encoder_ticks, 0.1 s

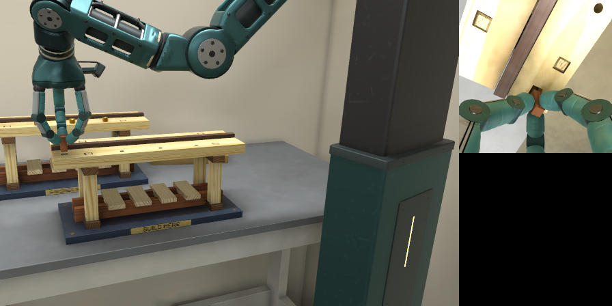R joints -68 36 76 -39 -105 -108, 318 430 204, -4 0 -100, -96 28 4, 8, tips 0 -10 152, 12 7 152, -12 7 152. Torso joints 812. Base. Camera -501 714 425, 73 -63 -28, -64 -77 5
1273,2456,2918,1604,859,814,8,0,-10,152,12,7,152,-12,7,152,812,0,0,2048

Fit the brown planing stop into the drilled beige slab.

1284,2451,2920,1629,870,809,0,0,-4,148,-3,2,144,4,3,145,812,0,0,2048
